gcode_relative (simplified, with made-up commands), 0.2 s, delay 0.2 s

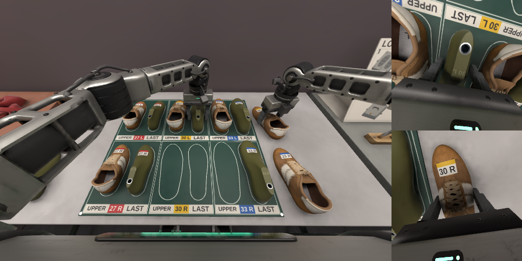R 498 -316 23, 0 0 -100, 21 -98 0, 71. L 513 -8 25, -16 0 -99, 0 100 0, 65. Base. Head 0 53. Camera 114 0 447, 61 0 -79, 0 -100 0

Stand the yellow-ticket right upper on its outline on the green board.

T1 G91 G1 X0.0 Y-0.2 Z10.3 A0.0 B0.0 C0.0 S68.0
T2 G91 G1 X-0.1 Y-0.1 Z10.5
